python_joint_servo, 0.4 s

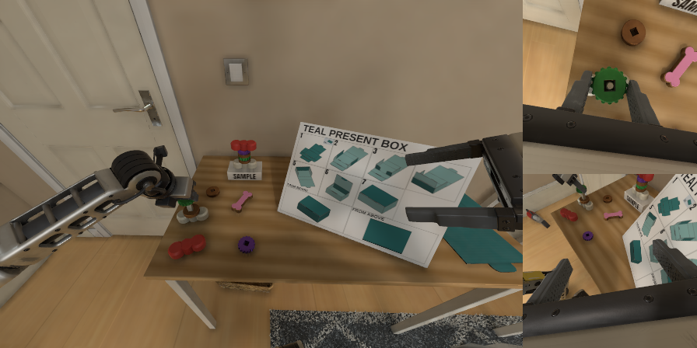R joints -20 48 71 144 -65 92 -21, 267 -290 302, 59 58 -56, 75 -64 13, 110. L joints 55 37 -59 108 -136 84 45, 513 130 101, 48 -11 -87, -23 -97 0, 48. Torso joints 380. Base. Camera 123 -17 483, 75 -16 -64, -20 -98 0
right.servo_j([-0.353, 0.833, 1.248, 2.511, -1.143, 1.605, -0.360])
right.gripper.move(0.110)
left.servo_j([0.953, 0.648, -1.037, 1.888, -2.374, 1.464, 0.794])
left.gripper.move(0.048)
torso.move(0.380)
base.move(0.000, 0.000, 0.000)

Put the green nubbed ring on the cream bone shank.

left.servo_j([0.886, 0.647, -1.072, 1.849, -2.442, 1.377, 0.795])
left.gripper.move(0.038)
